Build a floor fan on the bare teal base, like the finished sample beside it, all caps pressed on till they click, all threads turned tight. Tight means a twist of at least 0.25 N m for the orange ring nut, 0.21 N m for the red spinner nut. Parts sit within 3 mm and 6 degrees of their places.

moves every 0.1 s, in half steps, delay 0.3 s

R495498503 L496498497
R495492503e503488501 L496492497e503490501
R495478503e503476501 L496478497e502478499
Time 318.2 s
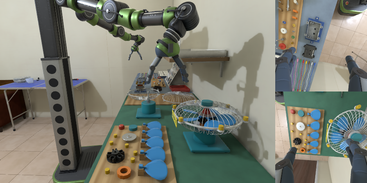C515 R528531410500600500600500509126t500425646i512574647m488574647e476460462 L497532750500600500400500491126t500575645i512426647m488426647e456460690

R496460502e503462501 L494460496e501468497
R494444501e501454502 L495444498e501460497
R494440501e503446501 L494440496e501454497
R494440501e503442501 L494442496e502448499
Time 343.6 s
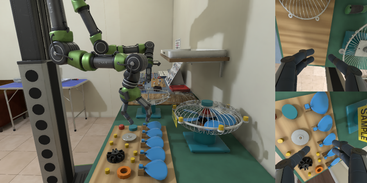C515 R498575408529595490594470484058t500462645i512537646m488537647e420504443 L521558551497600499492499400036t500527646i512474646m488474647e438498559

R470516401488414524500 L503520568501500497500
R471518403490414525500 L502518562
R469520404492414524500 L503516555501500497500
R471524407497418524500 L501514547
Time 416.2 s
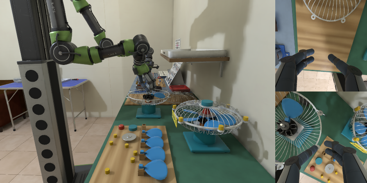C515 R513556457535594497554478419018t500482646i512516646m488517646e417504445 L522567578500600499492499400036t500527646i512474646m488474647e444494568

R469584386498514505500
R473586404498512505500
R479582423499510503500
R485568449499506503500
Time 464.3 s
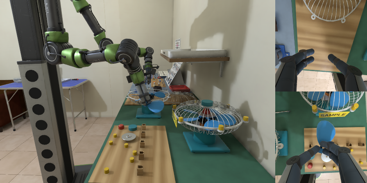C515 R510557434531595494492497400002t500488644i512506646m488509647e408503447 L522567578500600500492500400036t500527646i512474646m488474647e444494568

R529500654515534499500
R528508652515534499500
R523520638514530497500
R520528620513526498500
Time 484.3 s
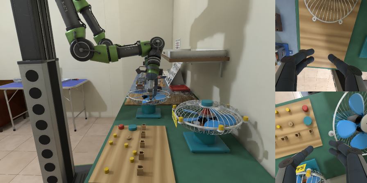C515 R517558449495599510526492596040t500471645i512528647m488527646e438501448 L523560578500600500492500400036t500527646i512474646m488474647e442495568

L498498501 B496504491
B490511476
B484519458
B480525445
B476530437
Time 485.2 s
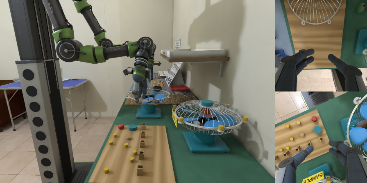C515 R494557438497599511543492590040t500471645i512528647m488527646e414501453 L524559563500600500474500404036t500527646i512474646m488474647e444495569

B489513470
B496505487
hold
hold
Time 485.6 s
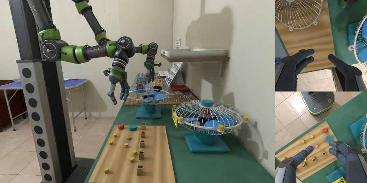C515 R475557433499599511557492582040t500471645i512528647m488527646e400501458 L524560552499600500459499409036t500527646i512474646m488474647e446495569

hold
hold
hold
hold
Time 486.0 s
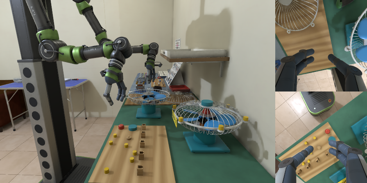C515 R474558432499599511558492581040t500471645i512528647m488527646e400501458 L524560550499600500458500409036t500527646i512474646m488474647e446495569

hold
hold
hold
hold
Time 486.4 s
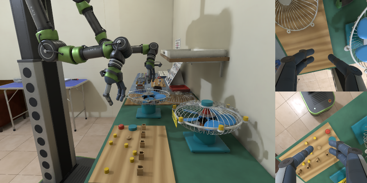C515 R473557432499599511558492581040t500471645i512528647m488527646e400501459 L524560551500600500458499409036t500527646i512474646m488474647e445495569

hold
hold
R499504507501490499500
R502512513501478499500
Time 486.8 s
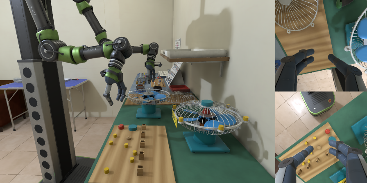C515 R474558432499599511558492581040t500471645i512528647m488527646e400501458 L524560550499600500458500409036t500527646i512474646m488474647e445495569

R502524521501462496500
R504534528503450494500
R504546537504438493500
R506556541504428493500
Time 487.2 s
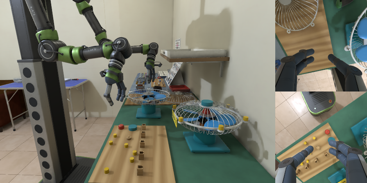C515 R474559433498599512551491585040t500471645i512528647m488527646e398501459 L524560550499600500458500409036t500527646i512474646m488474647e445495569

R506568544502426491500
R504580539502430491500
R506586532502444491500
R502586524504458493500
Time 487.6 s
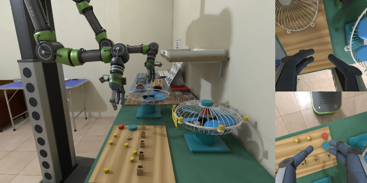C515 R475567440497599513515488598040t500471645i512528647m488527646e393502461 L524560550500600500458500409036t500527646i512474646m488474647e445495569

R502570515503474494500
R499552507
R499530504
hold
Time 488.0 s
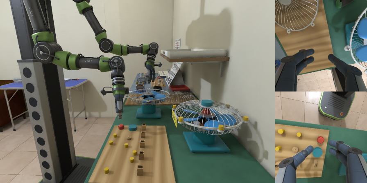C515 R476582445497599513482486597040t500471645i512528647m488527646e391503462 L524560550500600500458500409036t500527646i512474646m488474647e445495569

R497502500500500500500
hold
hold
R500512500
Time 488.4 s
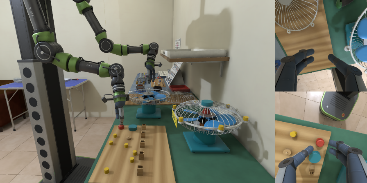C515 R476588446497599514479486597040t500471645i512528647m488527646e392502462 L524560550499600500458500409036t500527646i512474646m488474647e445495569

R500524500
R500530500
R500530500
R500528500
R499524499
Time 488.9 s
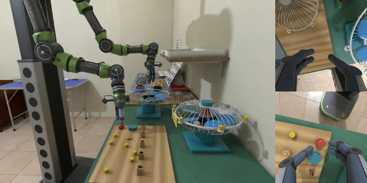C515 R476590446497599514479486597040t500471645i512528647m488527646e394502462 L524560550499600500458500409036t500527646i512474646m488474647e445495569

R497516500
hold
hold
Rt500503500i500496500m500496500
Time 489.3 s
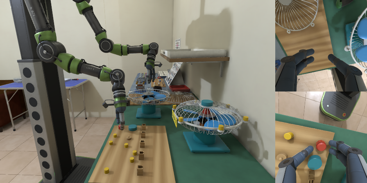C515 R477595446497599514479486597040t500471645i512528647m488527646e396502462 L524560550499600500458500409036t500527646i512474646m488474647e445495569

Rt500504500i500495500m500495500
Rt500504500i500495500
Rt500504500i500495500m500495500
Rt500504500i500495500m500495500
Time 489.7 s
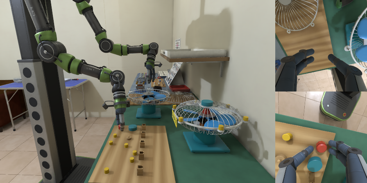C515 R477596446497599514479486597035t500473645i512526647m488525646e396502462 L524560550499600500458500409036t500527646i512474646m488474647e445495569

Rt500504500i500495500
Rt500504500i500495500m500495500
Rt500501500i500495500m500495500
Ri500499500m500499500
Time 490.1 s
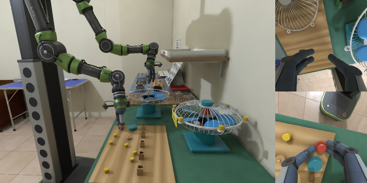C515 R477596446497599514479486597025t500478645i512520647m488520646e396502462 L524560550499600500458499409036t500527646i512474646m488474647e445495569

Rt500504499i500497499m500498499
Rt500509497i500495498m500496498
Rt500510496i500493497m500494497
Rt500509497m500494498
Ri500492498m500493498
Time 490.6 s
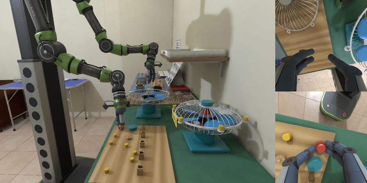C515 R477596446497599514479486597023t500478645i512518647m488518647e396502462 L524560550499600500458499409036t500527646i512474646m488474647e445495569

Rt500508498
hold
hold
hold
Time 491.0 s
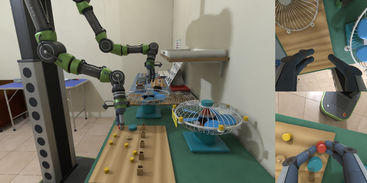C515 R477596446497599514479486597021t500480644i512518647m488518646e396502462 L524560550499600500458500409036t500527646i512474646m488474647e445495569

R499480499500498500500
R500458500
R506428508499490499500
R512406519499480499500
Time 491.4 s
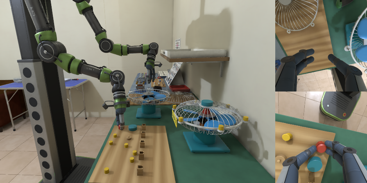C515 R477595446497599514478486597021t500480645i512518647m488518646e396502462 L524560550499600500458499409036t500527646i512474646m488474647e445495569

R524386536498466496500
R533376550499452499500
R544374565497442497500
R554382577497434497500
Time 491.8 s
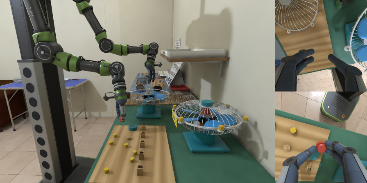C515 R479580449496599512468487594021t500480645i512518647m488518646e391503463 L524560550499600500458500409036t500527646i512474646m488474647e445495569

R563398591499428499500
R572416602500422500500
R580438611499422501500
R584456618499422501500
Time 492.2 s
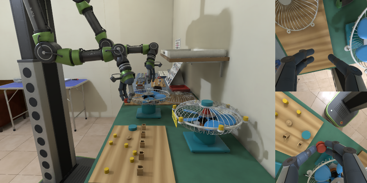C515 R488560461494599509435489576021t500480645i512518647m488518646e393502464 L524560550499600500458500409036t500527646i512474646m488474647e445495569

R587476621500424503500
R586492620503426503500
R577510606503434503500
R563526588503444503500
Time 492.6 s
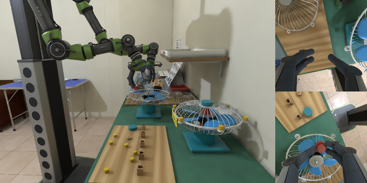C515 R502551482489599503408489538021t500480645i512518647m488518646e407499469 L524560550500600500458500409036t500527646i512474646m488474647e445495569

R544536562503462503500
R526538537503476500500
R509526517
R502512504501496499500
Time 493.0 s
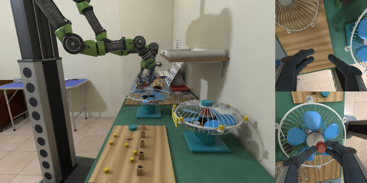C515 R514554498486599499401486503021t500480645i512518647m488518646e421492476 L524560551499600500458499409036t500527646i512474646m488474647e445495569

hold
hold
hold
R498500485499500501500
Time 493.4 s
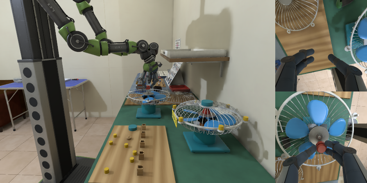C515 R516558501486599499401486498021t500480645i512518647m488518646e423491477 L524560550500600500458499409036t500527646i512474646m488474647e445495569

R497500473499500504500
R497500468497500506500i500492497
R497502473
R498504482
R497508492499500501500
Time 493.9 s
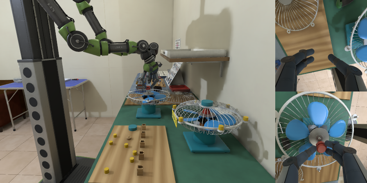C515 R516558498484599499401484498021t500480645i512518647m488518646e424490476 L524560551499600500458499409036t500527646i512474646m488474647e445495569

R497510497t500507498i500493497m500494498
R497510500t500505499i500494498m500496499
R499512499
R499512499
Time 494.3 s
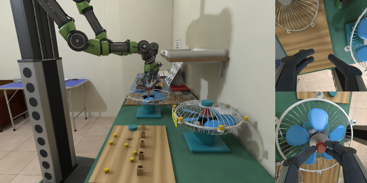C515 R516559495483598498402483498021t500480645i512518647m488518646e425490475 L524560550499600500458499409036t500527646i512474646m488474647e445495569

R497510497t500506498
hold
hold
hold
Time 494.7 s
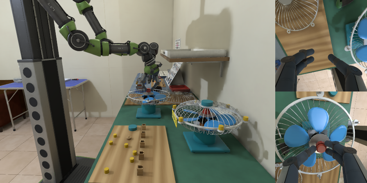C515 R516562495483598498402482498021t500479645i512518647m488518646e425490475 L524560551499600500458499409036t500527646i512474646m488474647e445495569

R499498499500524500500t500507498m500495498
R497498497500552500500m500494498
R496498496500586500500
R496500496500608500500i500493498
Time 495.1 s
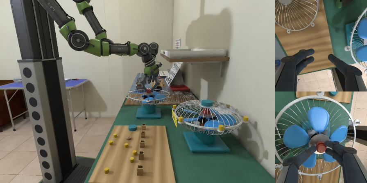C515 R516562495483598498402483501021t500479645i512517646m488518646e425490475 L524560551499600500458499409036t500527646i512474646m488474647e445495569

R496500496499622499500
R493498496499628499500t500508498
R493498496499630499500t500509497i500493497
R493498496500630500500
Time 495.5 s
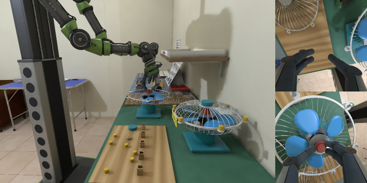C515 R516562495484598509419482555021t500479645i512517646m488517646e428488477 L524560551499600500458499409036t500527646i512474646m488474647e445495569

R494498497499630501500t500510497i500493497m500494498
R493498499499630501500t500511497m500493498
R493498499499630501500i500492498
R492498500500630500500
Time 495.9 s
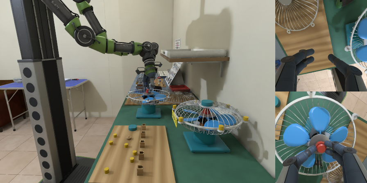C515 R516562495495598517482482597020t500480645i512517646m488517646e434483479 L524560551499600500458499409036t500527646i512474646m488474647e445495569

R493498502500628500500t500511496i500491497
R493498502500626500500
R493498502499610501500
R494498500500586503500t500508497i500494497m500494498
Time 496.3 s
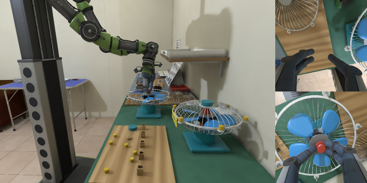C515 R515562495509598515556483581020t500480645i512517646m488517646e440478480 L524560550499600500458499409036t500527646i512474646m488474647e445495569

R496498502501550501500t500502499i500498499m500498499
R496498499500514500500t500499500i500501500m500501500
R496498499499478499500t500498500i500502500m500502500
R497500497499446499500t500497500i500503500m500503500
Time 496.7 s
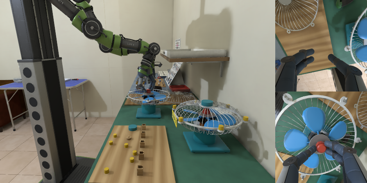C515 R515562495515599508590483540021t500480645i512517646m488518646e443475479 L524560550499600500458499409036t500527646i512474646m488474647e445495569

R500500497499416499500t500496500i500504500m500504500
R500500497497390497500t500494500i500506500m500507500
R501498496497376497500t500496500
R500498494496372499500t500498500i500504500m500503500
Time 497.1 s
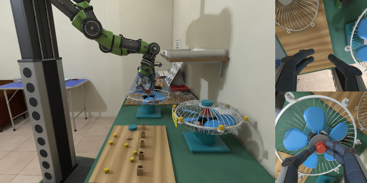C515 R515562495513599511577483561027t500476645i512520646m488521646e442476480 L524560551499600500458499409036t500527646i512474646m488474647e445495569

R498498496496370499500m500501500
R499500499497370497500
R499500499497370497500
R500500497497370497500
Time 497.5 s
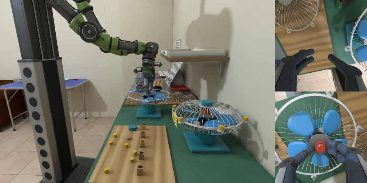C515 R516562495503599516514484598036t500473645i512526646m488526646e436481480 L524560551499600500458499409036t500527646i512474646m488474647e445495569

R500498500497370497500
R500500500497370497500
R500500500499370499500
R500500500499374499500t500503500i500497500m500496500
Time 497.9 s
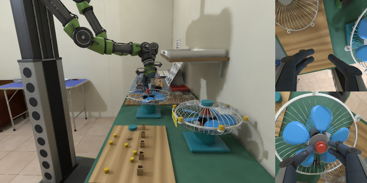C515 R516563495492599513440485579036t500473645i512526646m488526646e428487478 L524560551499600500458499409036t500527646i512474646m488474647e445495569

R499498499499390499500t500504500i500496500m500495500
R500498500500412497500i500496500
R499498499500446497500t500504500i500496500m500495500
Rt500504500i500496500m500495500
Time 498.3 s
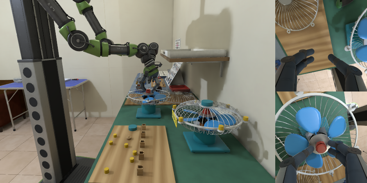C515 R516563496486599503402485517032t500475645i512524646m488523646e424490475 L524560551499600500458499409036t500527646i512474646m488474647e445495569

R496498499500492500500i500496500
R497498497500502500500t500504500i500499500m500501500
R497500497500524500500t500502499i500499499m500498499
R497500497500550500500t500506498i500496499m500494498
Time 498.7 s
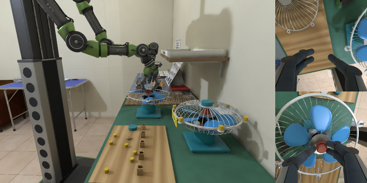C515 R516563496486599499401486493024t500479645i512520646m488519647e423491474 L524560551499600500458499409036t500527646i512474646m488474647e445495569

R496500496500582500500t500510496i500492497m500490497
R496498496500608500500t500507498i500495499m500494498
R496498496500622500500
R496498496500628500500t500507498i500495499m500494498
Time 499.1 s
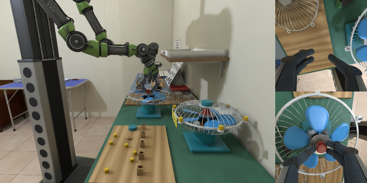C515 R516563495486599503403486518021t500480645i512519646m488518646e424491475 L524560551499600500458499409036t500527646i512474646m488474647e445495569

R496498496500628500500t500509497
R493498496500630500500t500508498
R494498497499630501500
R493498499499628501500
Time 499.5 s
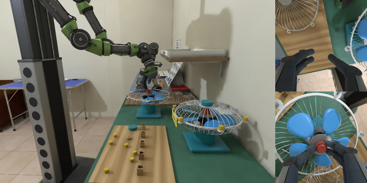C515 R516563495492599512441485579021t500480645i512518646m488518646e428487478 L524560551499600500458499409036t500527646i512474646m488474647e445495569

R493498499499628501500t500507498i500496499m500495499
R493498499500628500500
R493496499500628500500t500509497i500495498m500494498
R493496502499626501500t500507498i500496499m500495499
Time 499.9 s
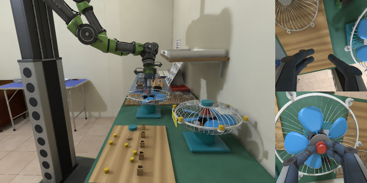C515 R516563495502599514514486598021t500480645i512518646m488518646e437480481 L524560550499600500458499409036t500527646i512474646m488474647e445495569

R493498502499610501500
R494496500499586501500
R494496500500552500500t500508498i500495499m500494498
Rt500507498i500496499
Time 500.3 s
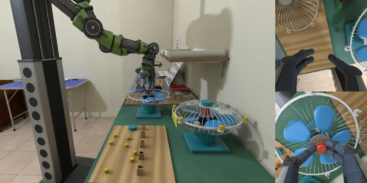C515 R515563495511599508577486562021t500480645i512519646m488518646e445473481 L524560550499600500458499409036t500527646i512474646m488474647e445495569

R496498499503508500500
hold
Rt500508497i500494498
Rt500506498i500495498m500495498
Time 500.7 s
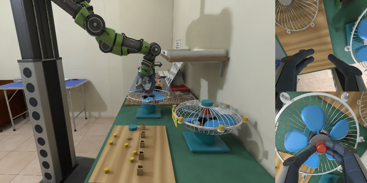C515 R515563495512599505589487543021t500480645i512519646m488518647e446471480 L524560551499600500458499409036t500527646i512474646m488474647e445495569

R496498499500496500500t500502499i500498499m500498499
R496496499499488499500t500499500i500501500m500501500
R496496499499470499500t500498500i500502500m500502500
R497498497500446500500t500497500i500504500m500504500
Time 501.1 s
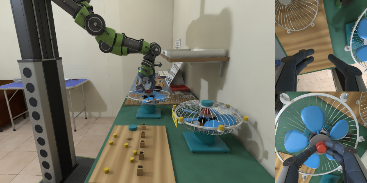C515 R515563495512599506589486543022t500480645i512519646m488518646e446471480 L524560550499600500458499409036t500527646i512474646m488474647e445495569

R500498497500418500500t500496500i500504500m500505500
R500498497500394500500t500495500i500505500m500507500
R498498496500380500500m500505500
R497498497500374500500m500502500
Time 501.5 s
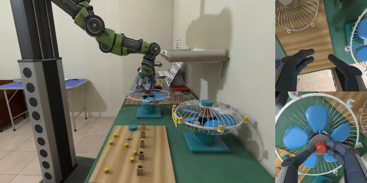C515 R515563495510599509573486567029t500476645i512522646m488522646e445473481 L524560551499600500458499409036t500527646i512474646m488474647e445495569

R498496496500374500500
R500498497499374499500
R500498497499374499500
R499498499501372499500
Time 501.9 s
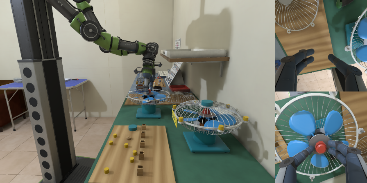C515 R516563495501599514509486599036t500473645i512526646m488526647e437480481 L524560551499600500458499409036t500527646i512474646m488474647e445495569

R499498499501372499500
R500498500501374499500
R499498501500374497500
R499498501500378497500t500503500i500497500m500496500
